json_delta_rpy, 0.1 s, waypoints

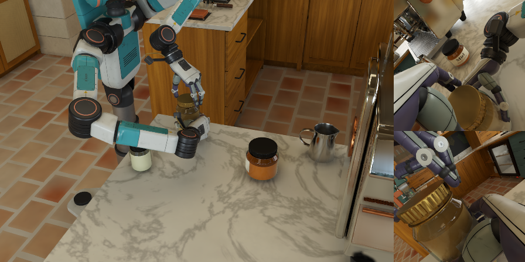R 402 -218 72, -70 63 -34, 67 74 0, 77, tips 15 2 123, 21 96 121, 4 91 123, -13 92 120, -28 89 104. L 400 -218 162, 0 0 -100, -95 31 0, 83, tips 15 1 122, 24 -96 121, 6 -97 123, -9 -31 78, -19 -32 71. Camera 876 -1378 909, -29 76 -58, 94 34 -4

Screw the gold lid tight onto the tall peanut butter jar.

{"right": {"position": {"x": 0.2, "y": -0.5, "z": 0.7}, "rotation": {"roll": 0.0, "pitch": -0.6, "yaw": -0.5}, "grip": 0.67, "thumb": {"thumb_x": 3.2, "thumb_y": 45.0, "thumb_z": -12.0}, "index": {"index_x": -0.7, "index_y": -26.7, "index_z": 1.9}, "middle": {"middle_x": 0.3, "middle_y": -12.6, "middle_z": -1.0}, "ring": {"ring_x": 0.0, "ring_y": -4.3, "ring_z": 0.1}, "little": {"little_x": -0.1, "little_y": 0.0, "little_z": 0.0}}, "left": {"position": {"x": -0.2, "y": -0.3, "z": -0.5}, "rotation": {"roll": 0.2, "pitch": 0.1, "yaw": -0.1}, "grip": 0.70, "thumb": {"thumb_x": 0.0, "thumb_y": -10.4, "thumb_z": 0.0}, "index": {"index_x": 0.0, "index_y": 10.5, "index_z": 2.1}, "middle": {"middle_x": 0.0, "middle_y": 10.5, "middle_z": 0.0}, "ring": {"ring_x": -0.5, "ring_y": -0.1, "ring_z": -1.0}, "little": {"little_x": 0.6, "little_y": -0.2, "little_z": 0.4}}}
